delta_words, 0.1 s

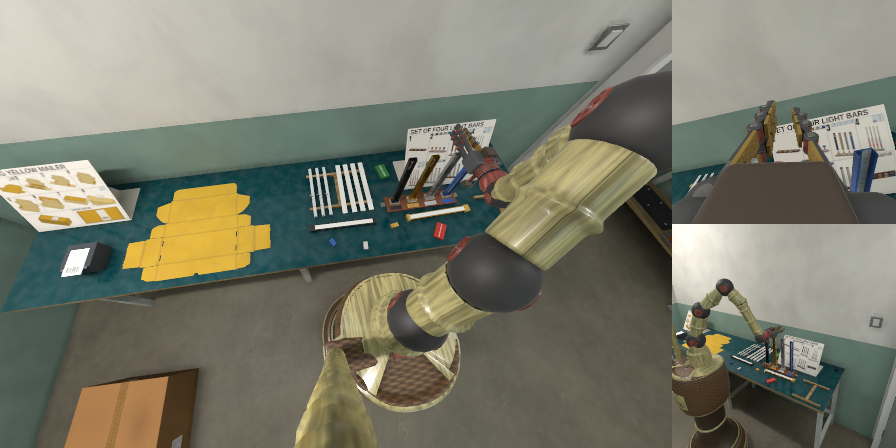R 442 575 631, -14 10 99, 98 18 12, 25. Base. Head -9 64. Camera 1727, 0 90 43, 100 0 0

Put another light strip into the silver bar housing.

R left 56 down 10 away 26 tipnear 9 cw 2 tipleft 5 B500500500
